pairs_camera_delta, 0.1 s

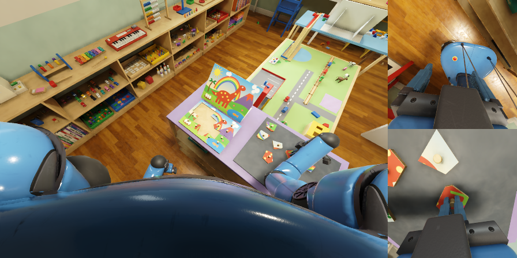R 607 155 785, 0 46 89, 73 -61 31, 12. L -169 266 823, 0 46 89, 99 10 -5, 94. Base. Camera 1580, 0 -46 -89

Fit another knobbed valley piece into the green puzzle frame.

R: position x=+0 y=-1 z=-4 grip=-12 | L: position x=+0 y=+0 z=+0 | base forward=+0 left=+0 turn_left=+0.0
